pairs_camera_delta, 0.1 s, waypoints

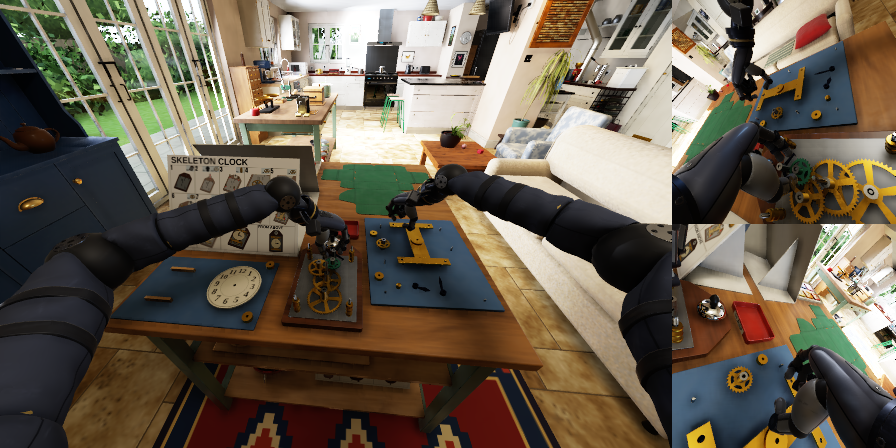R 199 1 707, -1 79 61, -55 -52 66, 17, tips 17 23 107, 17 68 108, 6 43 75, -10 40 66, -22 39 60. L -10 72 601, 0 80 60, -86 30 -40, 25, tips 15 -27 124, 24 -66 126, 6 -67 125, -10 -40 66, -22 -39 59. Base. Camera 510, 0 -80 -60

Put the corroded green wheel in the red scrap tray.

R: position x=-27 y=+11 z=-11 rotation rx=+0.4 ry=-7.7 rz=-5.0 grip=-5 thumb thumb_x=+0 thumb_y=+4 thumb_z=-1 index index_x=+0 index_y=-2 index_z=-1 middle middle_x=+0 middle_y=+1 middle_z=+0 ring ring_x=+0 ring_y=+0 ring_z=+0 little little_x=+0 little_y=+0 little_z=+0 | L: position x=+0 y=+2 z=+2 rotation rx=-0.1 ry=-0.2 rz=+0.0 grip=+1 thumb thumb_x=+0 thumb_y=+0 thumb_z=+0 index index_x=+0 index_y=+0 index_z=+0 middle middle_x=+0 middle_y=+1 middle_z=+0 ring ring_x=+0 ring_y=+0 ring_z=+0 little little_x=+0 little_y=-1 little_z=-2 | base forward=+0 left=+0 turn_left=+0.0
